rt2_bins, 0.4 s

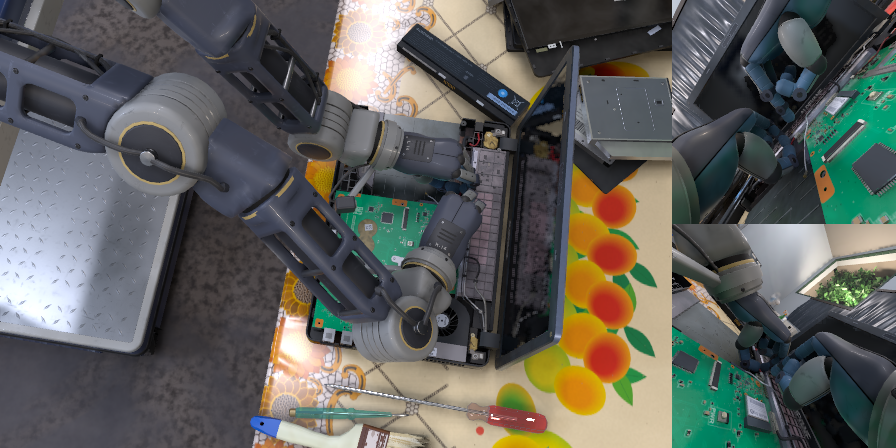R 869 -123 47, 23 58 -78, 28 73 62, 0, tips 17 37 67, 14 40 104, 5 36 62, -8 34 56. L 877 -85 17, 60 -2 -80, -80 4 -60, 0, tips 14 -33 91, 16 -44 92, 6 -38 53, -9 -36 47. Camera 790 -483 936, -8 33 -94, 99 16 -2

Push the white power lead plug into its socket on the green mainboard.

0 129 136 120 128 128 128 255 128 128 128 128 128 128 128 128 128 128 128 128 128 128 128 128 128 128 255 128 128 128 128 128 128 128 128 128 128 128 128
